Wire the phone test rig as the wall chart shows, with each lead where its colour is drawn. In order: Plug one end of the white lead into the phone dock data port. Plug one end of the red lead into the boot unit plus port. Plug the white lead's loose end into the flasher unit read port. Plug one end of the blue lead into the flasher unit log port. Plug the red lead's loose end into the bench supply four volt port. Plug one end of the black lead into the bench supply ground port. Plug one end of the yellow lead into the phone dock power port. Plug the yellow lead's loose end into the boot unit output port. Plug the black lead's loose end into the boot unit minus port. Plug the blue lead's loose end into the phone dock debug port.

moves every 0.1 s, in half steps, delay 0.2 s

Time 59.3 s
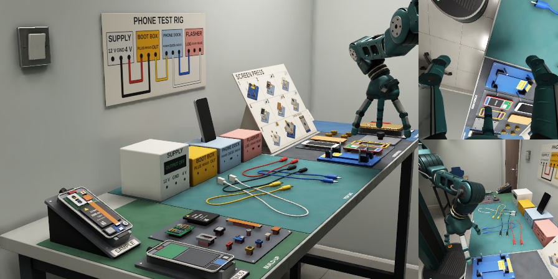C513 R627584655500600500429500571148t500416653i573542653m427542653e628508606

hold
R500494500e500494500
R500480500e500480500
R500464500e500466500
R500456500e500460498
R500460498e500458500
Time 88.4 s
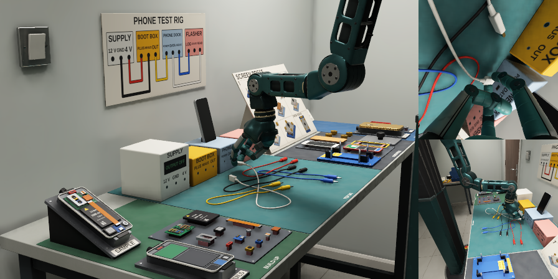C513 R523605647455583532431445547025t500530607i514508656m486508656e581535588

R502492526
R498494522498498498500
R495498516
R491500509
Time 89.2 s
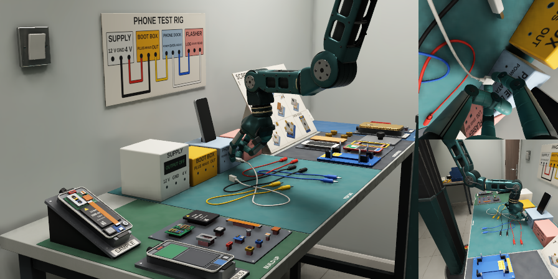C513 R522603653455584530430446547025t500530607i514508656m486508656e577533594

hold
hold
R494500504
hold
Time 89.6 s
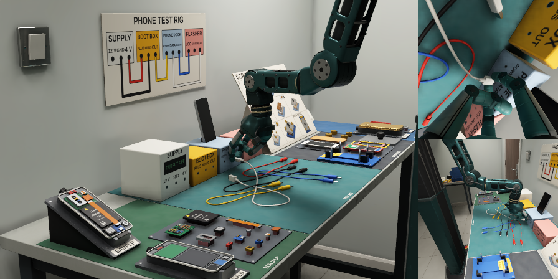C513 R522603653456584530430446547025t500530607i514508656m486508656e577533594

R489500509
R483500511
hold
hold
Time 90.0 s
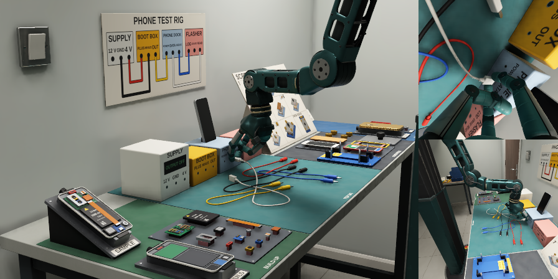C513 R521603653456585530430447547024t500530607i514508656m486508656e576532595

R490500507
R492500507
hold
hold
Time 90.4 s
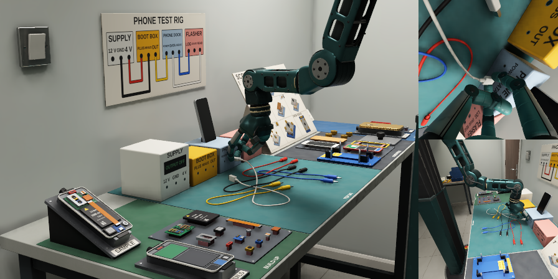C513 R521603653456585530430447547024t500530607i514508656m487508655e576532595

R496500504
R500502502
hold
R498500502
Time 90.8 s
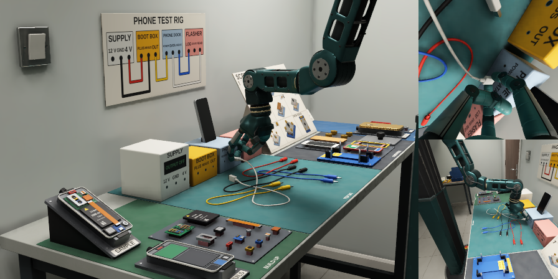C513 R521603653455584530430446547025t500530607i514508656m487508656e576532595

hold
hold
Ri504502500m495503500
Ri511506501m490506501
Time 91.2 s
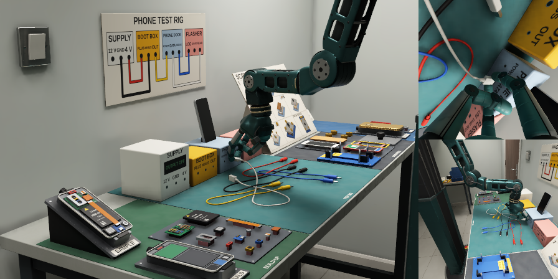C513 R521603653455584530430446547025t500530607i514508656m486508656e576533594

Ri513507500m487507500
Ri513508500m492505501
Ri513507501m501500500
Ri510506504m507496501
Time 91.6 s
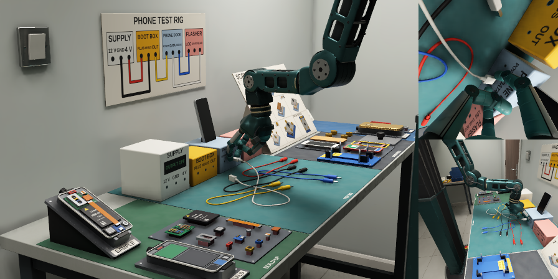C513 R522603653456585530430447547036t500530607i520512655m477513656e576532594

Ri502501504m507496500
Ri494496502m504498500
Ri491495501m501500499
Ri491495500
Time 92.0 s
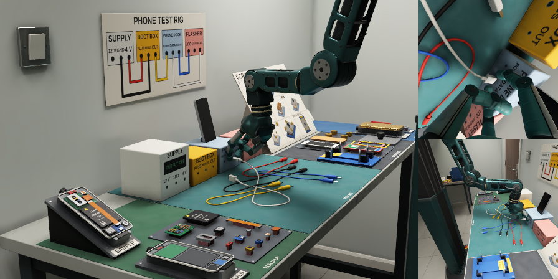C513 R522603653455584530430446546034t500530607i522513657m482510656e576533594

hold
Ri499500499
Ri505503498
R504502500i511506499
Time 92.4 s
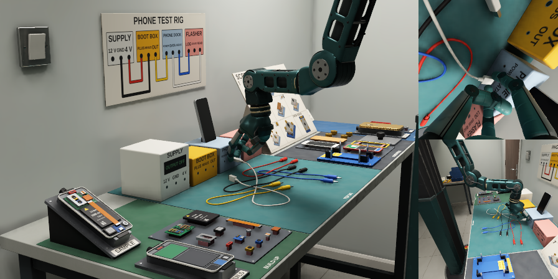C513 R521603653455584530430446546028t500530607i514508658m482510656e576532594

R514508493502498504500i510506498
R523512486504496506500i512507499
R529514482504494506500i504502499m499501500
R525510484502494506500i498499499m497502498
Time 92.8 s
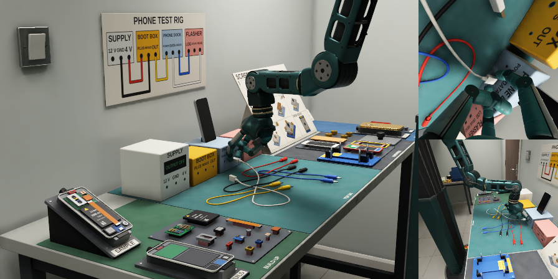C513 R523604652454583530430445545035t500530607i523514655m482510656e577533593

R513506491502498504500i495497499
Ri496498498m497502498
R498502500500500500500
hold
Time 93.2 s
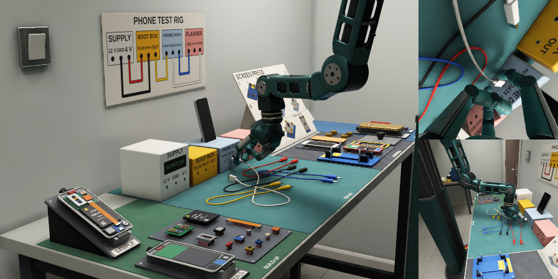C513 R527606650450581531431441542037t500530607i524514654m480512654e582535588

R500500500i488493499m511494499
hold
hold
hold
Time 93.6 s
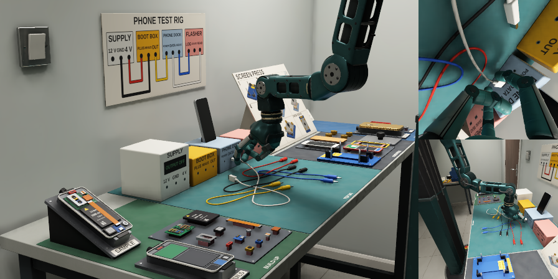C513 R527606650450581531431441542029t500530607i517510653m483510653e582535588

hold
Ri498499500
Ri497499500
hold
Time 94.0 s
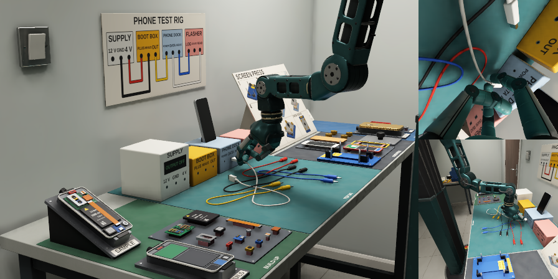C513 R527606650450581531431441542020t500530607i511506653m489506652e582535588

Rt500500499
Ri498499498
hold
Rt500500501i499500498
Ri500500498m501499501
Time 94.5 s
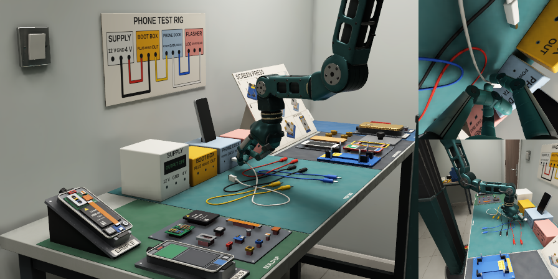C513 R527606650450581531431441542019t500530606i510506653m489506652e582535588

R500498502
R494496504i501500500
R488494507i501500502m500500499
R485494509i501500503
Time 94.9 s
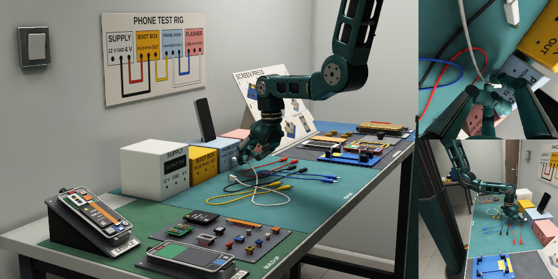C513 R527606650450581531431441542019t500530607i510506651m490506653e582535588

R481494511t500500499i500500503m498501499
R477494516i501501504m496502500
R475492518m495503500
Ri504503502m495503502
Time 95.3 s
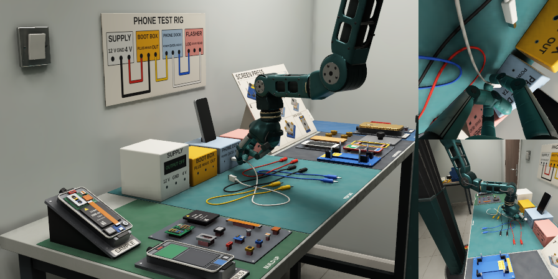C513 R526606650451582530430442543018t500530607i509505652m491505652e581534590

Rt500500501i507504501m495503504
R489496511
R493496509
R494498506i501501500m500500501
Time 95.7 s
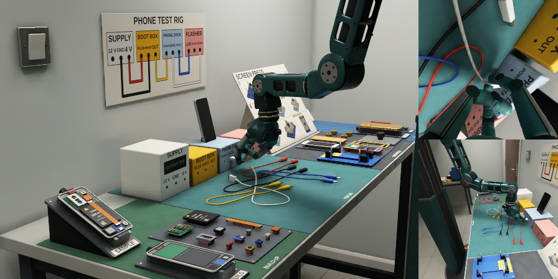C513 R525605651451582530430443543018t500530606i508505653m489506651e580534591

R494498504i501501500
hold
Rt500500499
Ri501501500
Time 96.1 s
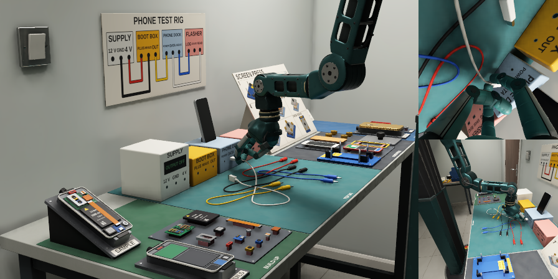C513 R525605651451581530430442542019t500530607i510506653m489506652e581534590

hold
R494500504
R498500502
R500500500
Ri499500501
hold
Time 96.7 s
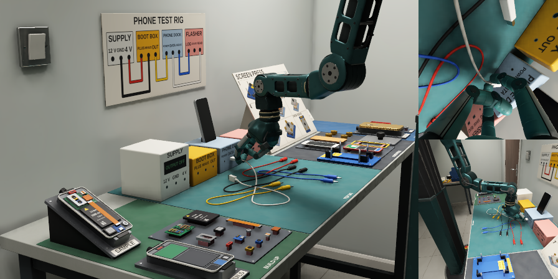C513 R525605651450581531431442542020t500530606i511506652m490506652e581534590

Ri499499501
hold
Ri499499500
Ri499499499m500500499
Ri511506500m488507500
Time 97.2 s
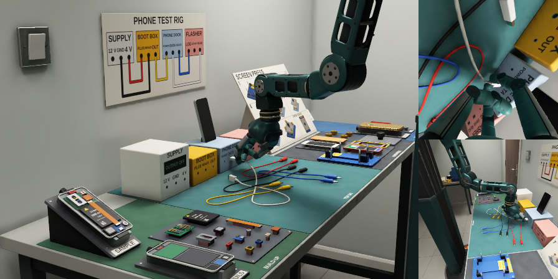C513 R525605651450581531431441542019t500530606i510506653m489506653e582534589

Ri510506499m490506499
Rt500500501i510506499m488507500
Ri509505500m495503501
Ri504502501m498501501
Ri501501501
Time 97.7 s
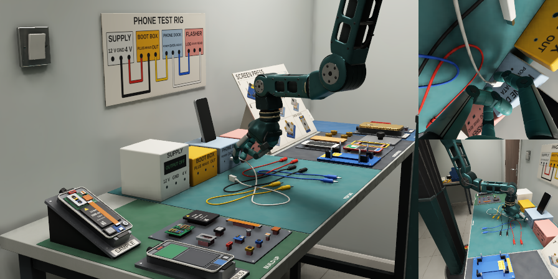C513 R525605651450581531431441542034t500530606i519511652m479512652e581534589

Ri499499500m501499500
hold
hold
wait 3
R502480498502500504500
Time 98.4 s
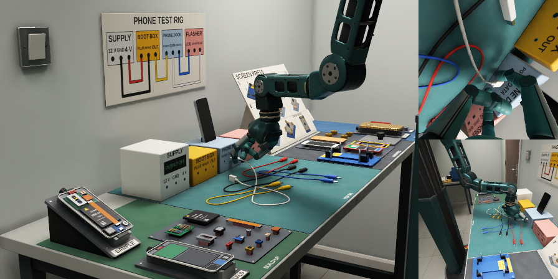C513 R525605651450581531431441542037t500530607i522513653m478513653e581534589

R506458498505502508500
R516446503505514510500
R527448510505530510500
R534464519505546508500
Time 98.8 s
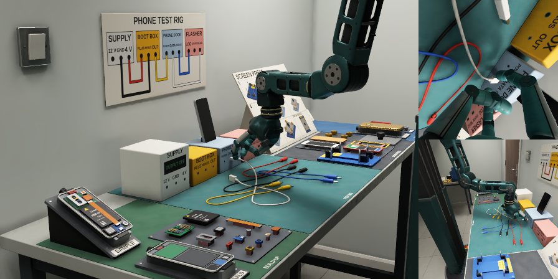C513 R526601651448579532433439542037t500530607i522513653m478513653e583535587

R536482527502556506500
R538494531500562504500
R538498531502564504500
R538502531502564504500
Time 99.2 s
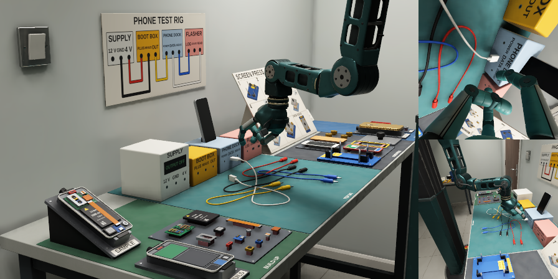C513 R533593655456575549451434558037t500530607i522513653m478513653e587536583

R538504531502562504500
R539506535504562504500
R539510535504564504500
R537514535504564502500
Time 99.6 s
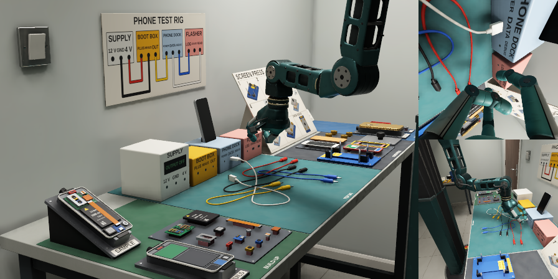C513 R542593662481574565484433572037t500530607i522513653m478513653e587536583

R537516537504562502500
R535518535504560502500
R533518534504556502500
R526514526504542502500
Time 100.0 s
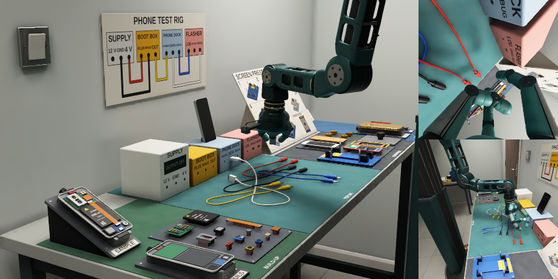C513 R551596670512571569519430569037t500530607i522513653m478513653e584535588

R519510519502530500500
R511506509500516500500
hold
hold
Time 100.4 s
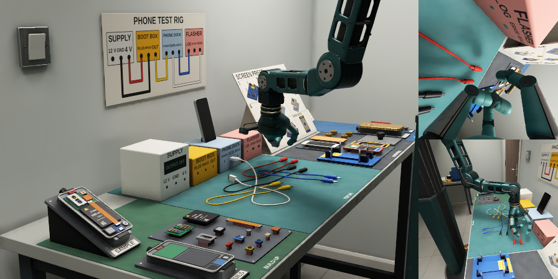C513 R557599675533570563540429557037t500530607i522513653m478513653e580533594

hold
Rt500496511i498499500m502499500
Rt500483529
Rt500476532
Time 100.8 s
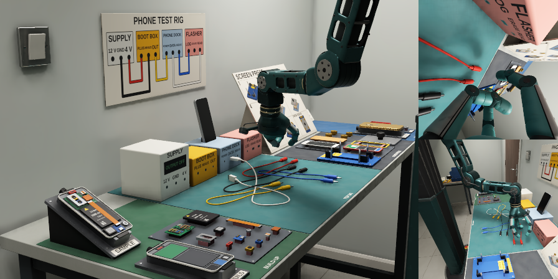C513 R558599676534570563542429557037t500530607i522513653m478513653e580533595

Rt500480523
Rt500488512
hold
hold
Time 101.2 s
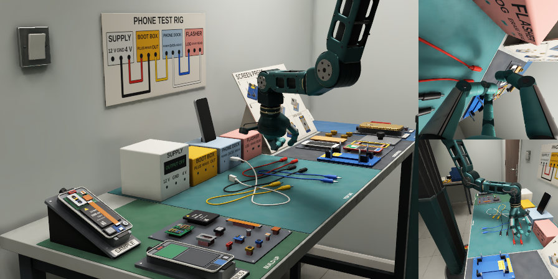C513 R557599676534570563542429557020t500508640i521512653m480512653e580533595

Rt500503496
Rt500503496
Rt500502496
Rt500502497
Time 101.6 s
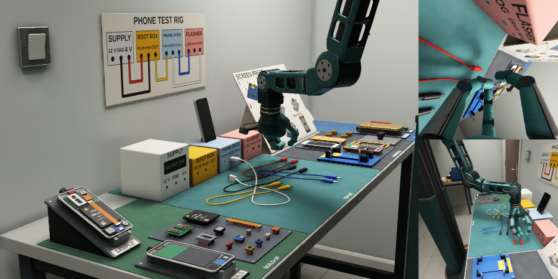C513 R557599676534570563542429557017t500504645i520512653m480512653e580533595

Rt500501497
R500502500t500501498
R500520502500500502500
R500540506500502504500
R502546506
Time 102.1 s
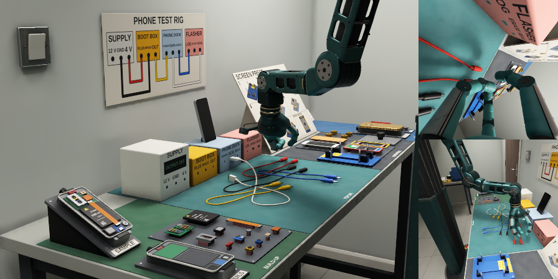C513 R557600676534570563542429557019t500507639i520512653m480512653e580533595

R500540504500500502500
R500534502
R502526502t500500501
R502514500t500500499
